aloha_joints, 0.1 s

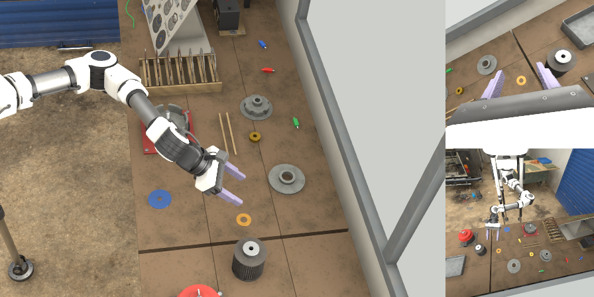R joints -43 78 83 105 141 70 -57, 895 -103 977, 76 -9 -65, -13 -99 -1, 67. Torso joints 661. Base. Camera 758 -1023 2274, 6 63 -78, 100 -2 6
[-0.744, 1.360, 1.457, 1.836, 2.460, 1.228, -0.994, 0.61, 0.661, 0.000, 0.000, 0.000]

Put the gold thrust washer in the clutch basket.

[-0.754, 1.352, 1.465, 1.838, 2.461, 1.210, -0.980, 0.61, 0.660, 0.000, 0.000, 0.000]
